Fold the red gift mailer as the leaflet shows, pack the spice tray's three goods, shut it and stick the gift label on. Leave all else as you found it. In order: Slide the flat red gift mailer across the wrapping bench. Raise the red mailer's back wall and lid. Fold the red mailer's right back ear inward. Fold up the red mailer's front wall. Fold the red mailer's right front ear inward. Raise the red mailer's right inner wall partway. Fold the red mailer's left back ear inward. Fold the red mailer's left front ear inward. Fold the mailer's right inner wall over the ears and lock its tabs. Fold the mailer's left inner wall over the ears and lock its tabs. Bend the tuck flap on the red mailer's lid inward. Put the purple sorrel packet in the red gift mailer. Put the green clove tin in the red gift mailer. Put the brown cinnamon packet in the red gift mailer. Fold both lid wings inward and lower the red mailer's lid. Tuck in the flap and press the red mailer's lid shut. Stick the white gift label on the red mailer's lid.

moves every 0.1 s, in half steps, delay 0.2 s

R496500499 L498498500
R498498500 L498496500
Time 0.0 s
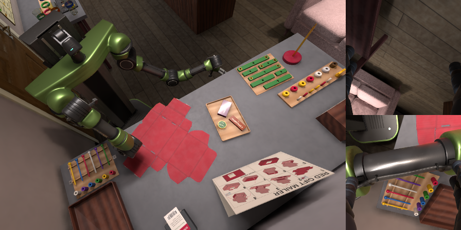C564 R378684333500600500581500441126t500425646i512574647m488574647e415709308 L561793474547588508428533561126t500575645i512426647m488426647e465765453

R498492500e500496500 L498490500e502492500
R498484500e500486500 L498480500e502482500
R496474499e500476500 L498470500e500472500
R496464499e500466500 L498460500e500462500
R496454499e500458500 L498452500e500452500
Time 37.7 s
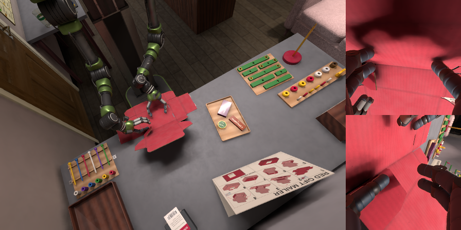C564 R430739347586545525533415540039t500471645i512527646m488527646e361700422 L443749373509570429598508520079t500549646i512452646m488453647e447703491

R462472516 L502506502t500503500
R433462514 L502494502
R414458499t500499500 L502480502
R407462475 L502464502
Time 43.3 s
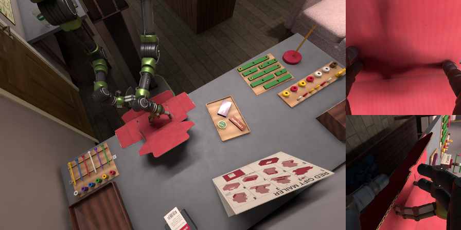C564 R410737387586548518546412514040t500471645i512527646m488527646e348702463 L449750359503599488596500528116t500566646i512431646m488434647e442686445

R412502446500474500500 Lt500499500i500504501m500501500
R416500445500474500500
R448488439
R484478435 L501508504
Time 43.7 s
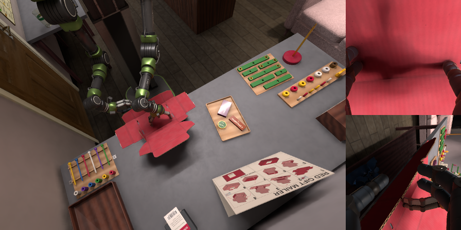C564 R397738381584547529543412519040t500470646i512527646m488527646e352703455 L449750359503599489596500528116t500566646i512431646m488434647e442686445

R518470438 Li500503502
R536470449 Lt500500499
R548472459 Lm500499500
R556478471 Lt500501500i500503501
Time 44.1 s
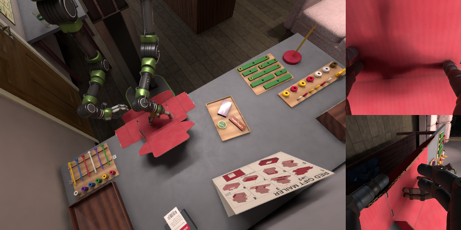C564 R394735371582547534541412522040t500470646i512527646m488527646e353703443 L449750359503599489596500527116t500566646i512431646m488435647e442686445

R562484481t500501500
R566490490
R567496501
R567502511t500502499
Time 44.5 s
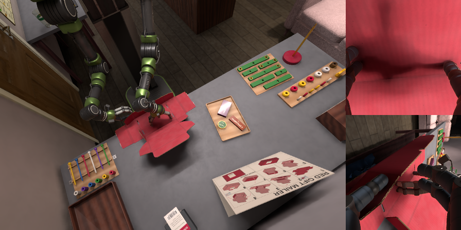C564 R401732366581547534542412522041t500469646i512527646m488527646e354703437 L449750359502599489596501527117t500567646i512432646m488434647e442686446

R563508522
R559514531t500502500
R551520540 Li500502501
R543524546
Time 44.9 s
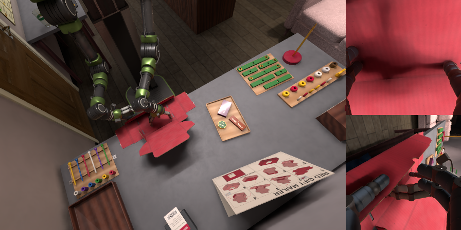C564 R411732368581547534542412522038t500472645i512527646m488527646e355703436 L449750359502599488596501527117t500567646i512432646m488434647e442686445

R531528552t500499500
R521530554t500498500
R511524541
R503512521t500497501
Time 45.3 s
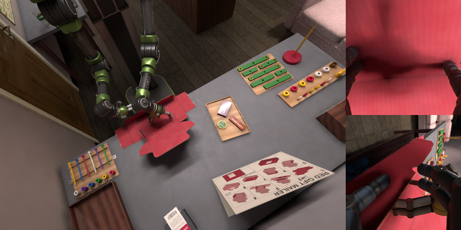C564 R418736375581547534542412522037t500473645i512527646m488527646e355703441 L449750359503599489596501527117t500567646i512432646m488434647e442686445

R497492487
R487474458
R467464437
R444460430
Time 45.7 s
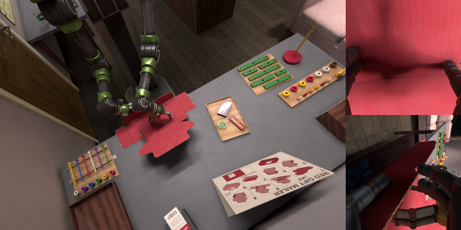C564 R418738377581547534542412522040t500470646i512527646m488527646e353703445 L449750359503599488596501528117t500567646i512431646m488434647e442686445

R421464440 Lt500499500i500505501m500501500
R408472453
R426480471
R454490486t500501499
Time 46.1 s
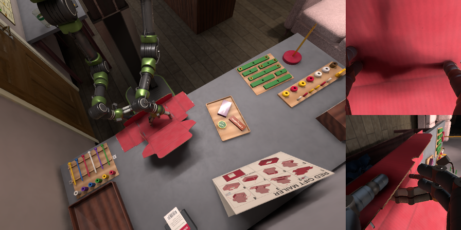C564 R410733368582547534542412521041t500470646i512527646m488527646e355703437 L449750358503599488596500528117t500567646i512430645m488434647e442686445

R479494495 Li500505502
Li500504502m500499500
Rt500501500 Lt500500501
hold
